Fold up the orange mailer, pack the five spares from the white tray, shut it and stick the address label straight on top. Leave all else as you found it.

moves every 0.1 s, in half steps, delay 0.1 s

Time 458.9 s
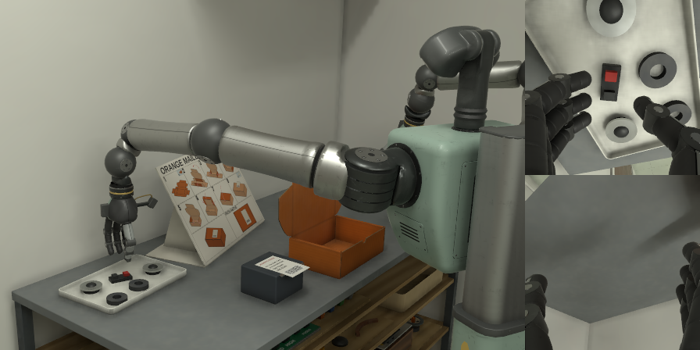C516 R605629734488594532407500463126t500424645i523573647m500574647r477574647e681549684 L412661640500600500553500415041t500530645i523471647m500472647r477472647e472580596

L499518496500502500500
L494538494
L491552495500502500500
L493554496
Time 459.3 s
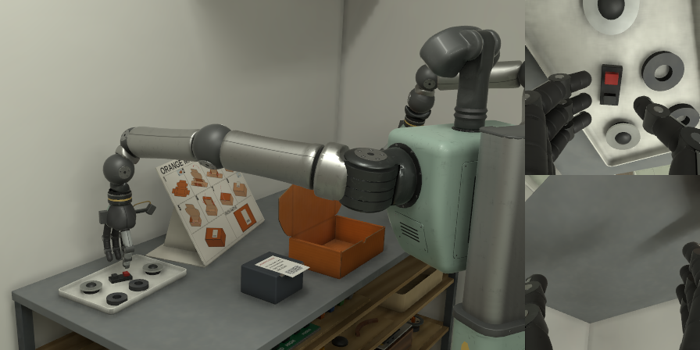C516 R605629734488594532407500463126t500424645i523573647m500574647r477574647e681549684 L410667639501600500552500414040t500530645i523471647m500472647r477472647e473583598

L499548497499502502500
L501538496
L503518497
hold
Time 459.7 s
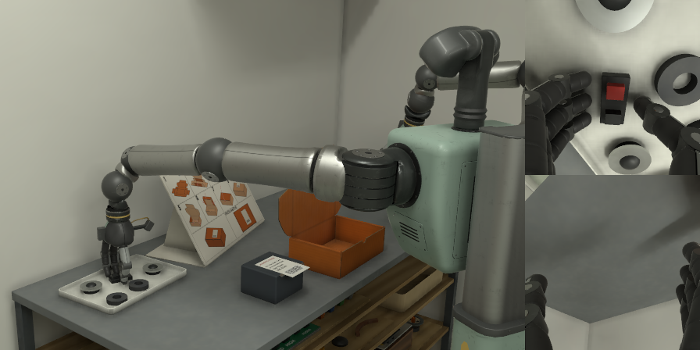C516 R605629734488594532407500463126t500424645i523573647m500574647r477574647e681549684 L409677639500600500551500414040t500530645i523472646m500472646r477472647e474591602

L506504496t500496500i500503500m500503500r500503500
Lt500495500i500504500m500505500r500505500
Lt500495500
Lt500495500i500504500m500505500r500505500
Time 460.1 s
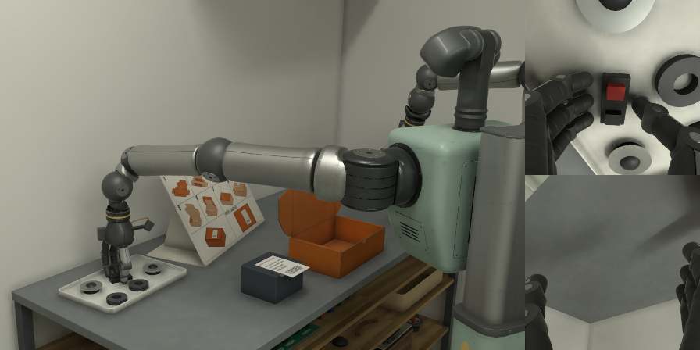C516 R605629734488594532407500463126t500424645i523573647m500574647r477574647e681549684 L409677639500600500551500414035t500528645i523474646m500475646r477475646e474592601

Lt500495500i500504500m500504500r500505500
Lt500495500i500504500m500504500r500505500
Lt500495500i500504500m500504500r500505500
Lt500495500i500504501m500504500r500505500
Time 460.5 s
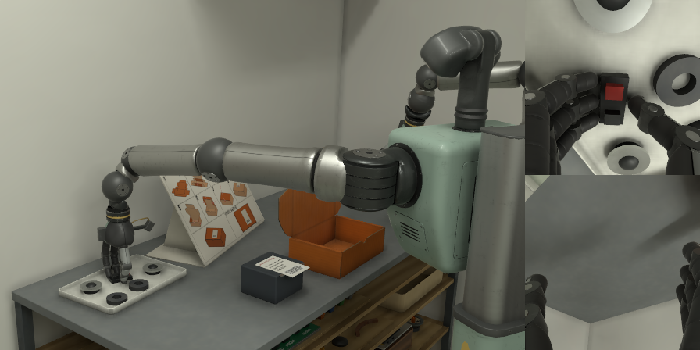C516 R605629734488594532407500463126t500424645i523573647m500574647r477574647e681549684 L409677639500600500551500414027t500525645i523478646m500479646r477480646e474592601

Lt500494500i500504501m500504500r500505500
Lt500499499i500504500m500504500r500505500
Lt500500499i500505500m500499500r500500499
Lt500491497i500503499m500503499r500504499
Lt500482494i500506498m500506498r500507498
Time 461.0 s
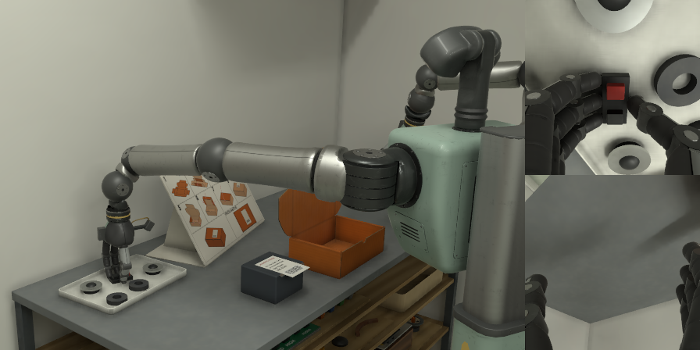C516 R605629734488594532407500463126t500424645i523573647m500574647r477574647e681549684 L409677639500600500551500414024t500524645i523481647m500483647r477484647e474592602

Lt500476490i500509497m500510496r500511496
Lt500478491i500510497m500511496
Lr500512496
hold
hold
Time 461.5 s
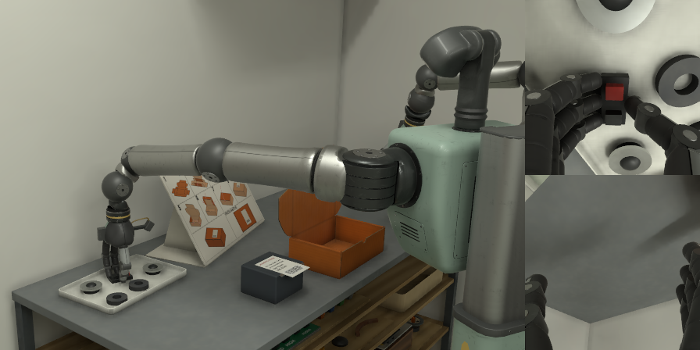C516 R605629734488594532407500463126t500424645i523573647m500574647r477574647e681549684 L409677639500600500551500414020t500521644i523482646m500483646r477484646e474592601

L506478496
L508450496e497466495
L516422495500504500500e490438474
L532414491501508498500e483434457
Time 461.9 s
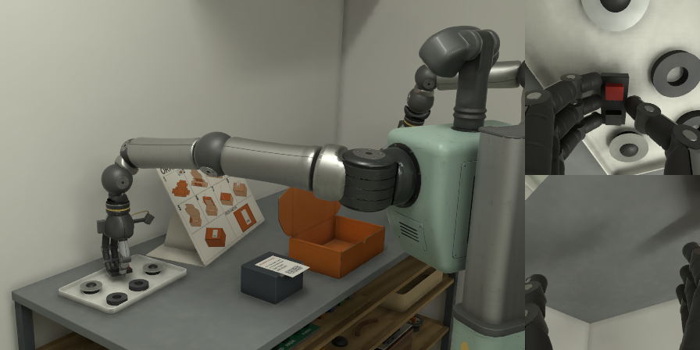C516 R605629734488594532407500463126t500424645i523573647m500574647r477574647e681549684 L409670639500600500550500414020t500521644i523481646m500483646r477484647e474588600

L556434491501514498500
L576464491498522499500
L587478492500528500500
L599484492501532498500e487476431
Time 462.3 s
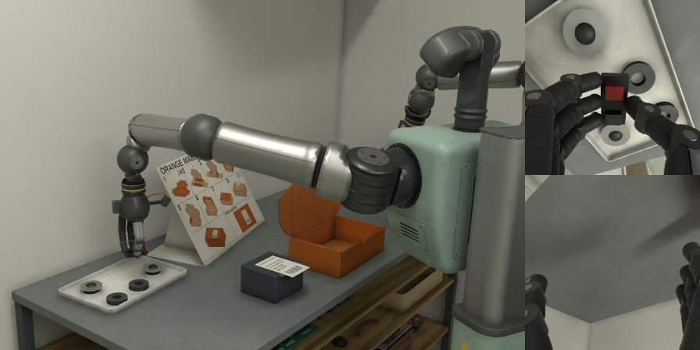C516 R605629734488594532407500463126t500424645i523573647m500574647r477574647e681550684 L422658638499600500539500408020t500521644i523481646m500483646r477484647e468575583

L610486491499534497500e494474439
L612488492499534497500e498480455
L612490492501534498500e498490466
L608490491501534498500e500494475
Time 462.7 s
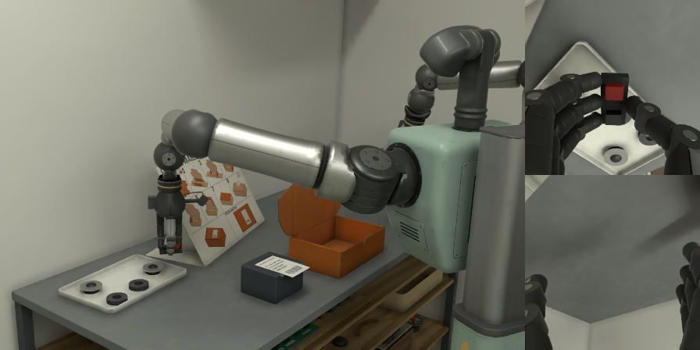C516 R605629734488594532407500463126t500424645i523573647m500574647r477574647e681549684 L445655636499600500514500401020t500521644i523481646m500483646r477484647e466570568

L610488491499536497500e500494485
L610488491499534497500e504480493
L610488491499534497500e506476502
L610486491499534497500e506480508
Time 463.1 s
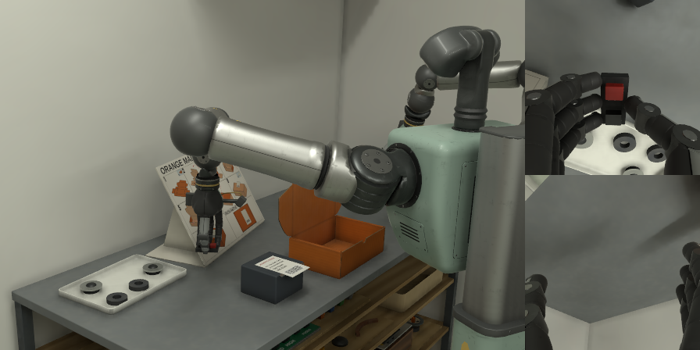C516 R605629734488594532407500463126t500424645i523573647m500574647r477574647e681549684 L469653634499600500487500401020t500521644i523481646m500483646r477484647e466567562

L607488493501534498500e506484514
L610488491501536498500e509480524
L609488493499534497500
L609488495499532497500
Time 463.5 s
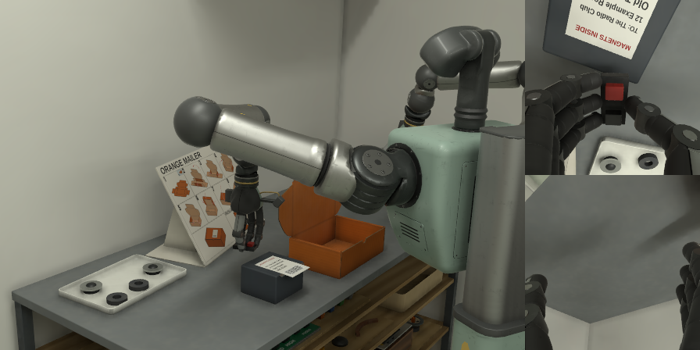C516 R605629734488594532407500463126t500424645i523573647m500574647r477574647e681549684 L492651632499600501462500408020t500521644i523481646m500483646r477484647e467563564

L608492505501530498500
L604496523501526498500
L598502542499518497500e536472598
L586508559500510500500e544478605
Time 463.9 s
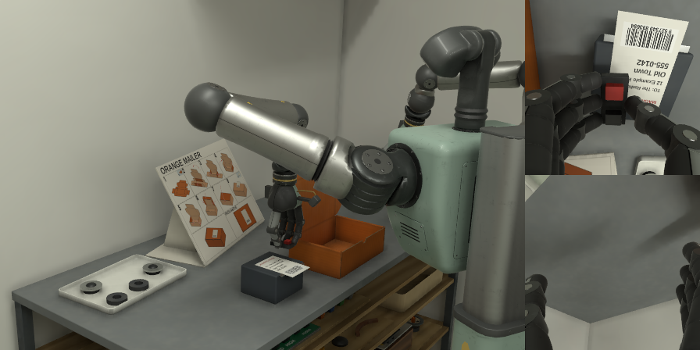C516 R605629734488594532407500463126t500424645i523573647m500574647r477574647e681549684 L515650635500600500443500418020t500521644i523481646m500483646r477484647e471558577

L580512572e548488606
L572514578501502498500e553498601
L566516582t500480492r500513495e557504596
L562516583
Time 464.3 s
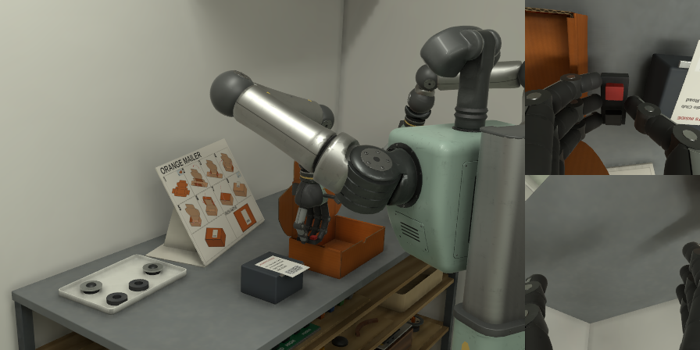C516 R605629735488594532407500463126t500424645i523573647m500574647r477574647e681549684 L532653651500600499440499420020t500521644i523481646m500483646r477484647e482554600

L561516585
L558516586
L558514588502500501500
L553514582e576514564
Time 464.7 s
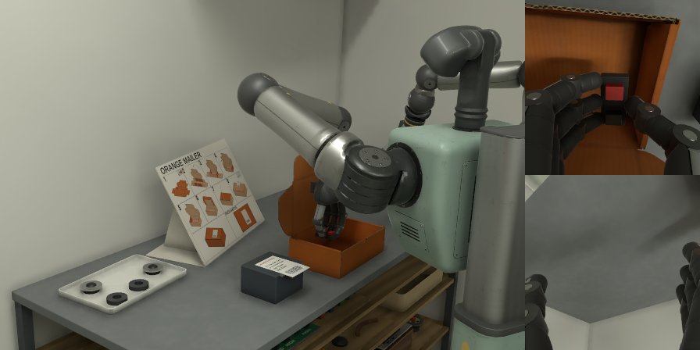C516 R605629734488594532407500463126t500424645i523573647m500574647r477574647e681549684 L546657671500600499440500420020t500521644i523481646m500483646r477484647e496557619

L548514572e569512552
L537508556
L522504535
L506502513
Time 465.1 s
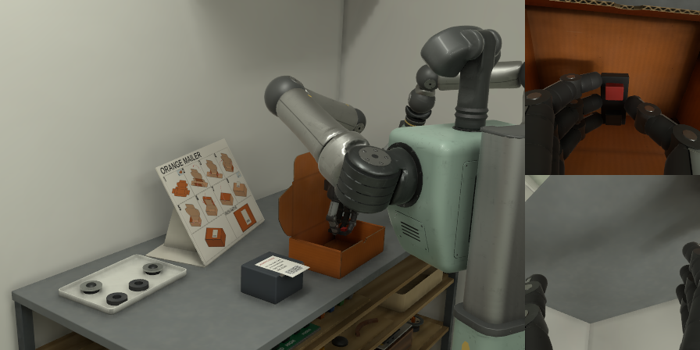C516 R606629735487594532407500463126t500424645i523573647m500574647r477574647e681549684 L556659686500600499440499420020t500521644i523481646m500483646r477484647e511560631

hold
hold
hold
hold
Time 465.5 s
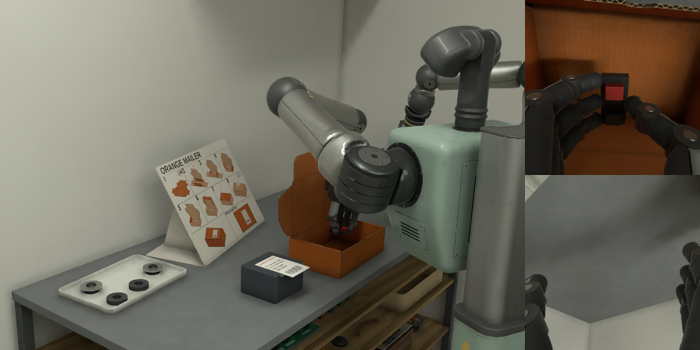C516 R605629734488594532407500463126t500424645i523573647m500574647r477574647e681549684 L556660687500600500440500420020t500521644i523481646m500483646r477484647e513561632

hold
L497498497
L495498496
L495498496
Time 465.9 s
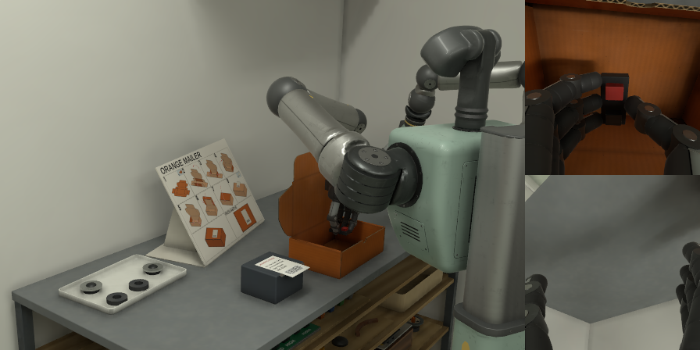C516 R606629735487594532407500463126t500424645i523573647m500574647r477574647e681549684 L556660687500600500440500420020t500521644i523481646m500483646r477484647e513561632

hold
hold
L499502497
L499518497
L499536496
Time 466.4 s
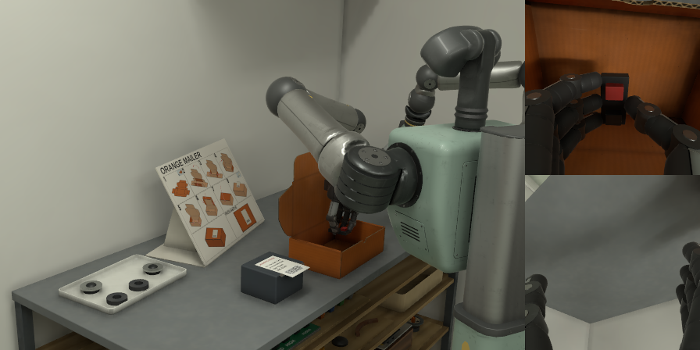C516 R605629735487594532407500463126t500424645i523573647m500574647r477574647e681549684 L556660687500600500440500420020t500521644i523481646m500483646r477484647e512561632

L497548495
L497554495
L499548496
L501538498t500485495i500508497m500508497r500510496
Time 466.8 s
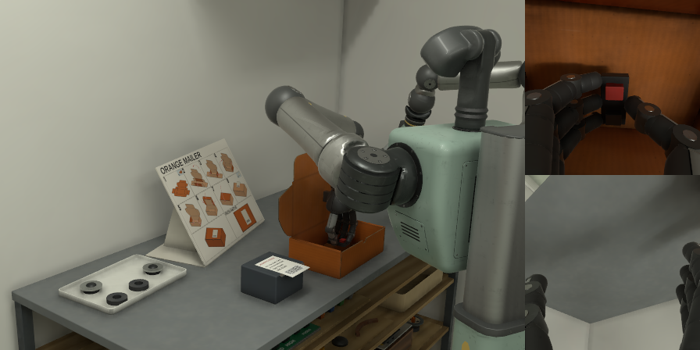C516 R605629735487594532407500463126t500424645i523573647m500574647r477574647e681549684 L555670686500600500440500420020t500521644i523481646m500483646r477484647e512567634

L501522498t500495499i500503499m500503499r500503499
L499508497t500501500i500499500m500499500r500499500
hold
L499500497t500500499i500499500m500499500r500499500
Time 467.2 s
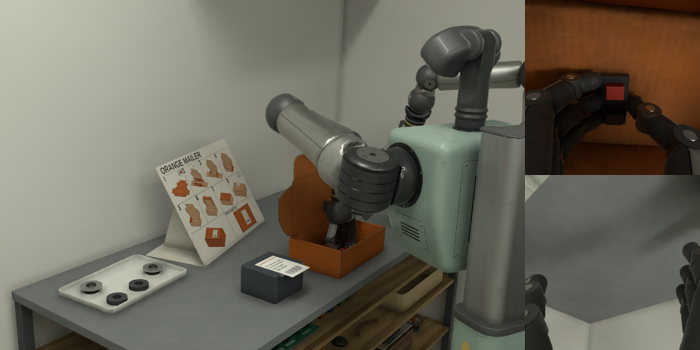C516 R605629735487594532407500463126t500424645i523573647m500574647r477574647e681549684 L556676686500600500440500420022t500522645i523481646m500482646r477483647e512571635

L499500497t500500499i500499500m500499500r500499500
Lt500502500i500497500m500497500r500497500
Lt500504500i500496500m500497500r500497500
Lt500503500i500497500m500496500r500497500
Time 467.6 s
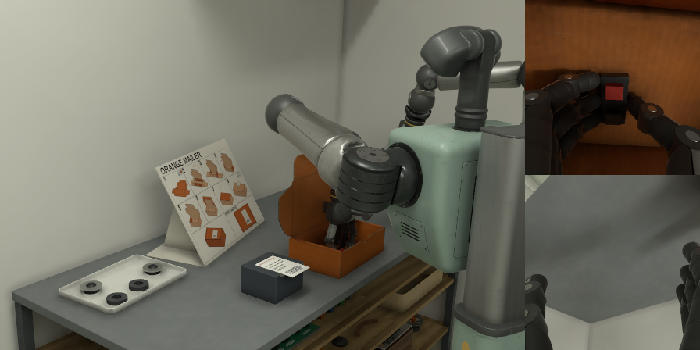C516 R605629735487594532407500463126t500424645i523573647m500574647r477574647e681549684 L555676686500600500440500420026t500524645i523479646m500480646r477481647e512571635

L499494497t500501500r500495500
L499474497e505480497
L499448496m500499500
L498422493m500499500
